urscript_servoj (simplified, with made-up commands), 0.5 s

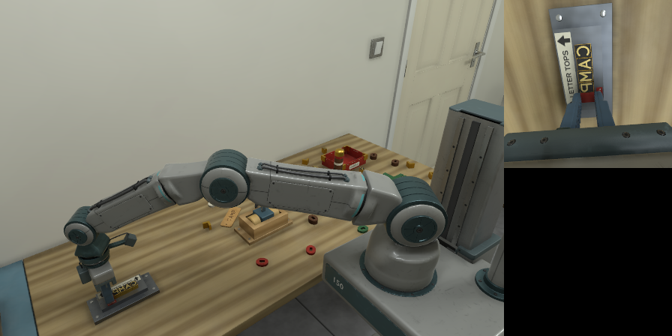R joints 35 73 2 44 -2 63 -38, 643 -398 39, 1 0 -100, -8 100 0, 19. Torso joints 559. Base. Camera 633 358 769, -43 -75 -50, -86 51 -4
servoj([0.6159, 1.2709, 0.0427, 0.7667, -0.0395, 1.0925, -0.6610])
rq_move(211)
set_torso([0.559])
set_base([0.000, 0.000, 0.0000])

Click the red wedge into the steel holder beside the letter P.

servoj([0.6152, 1.3033, 0.0417, 0.7412, -0.0404, 1.0899, -0.6611])
rq_move(255)
set_base([0.000, 0.000, -0.0004])
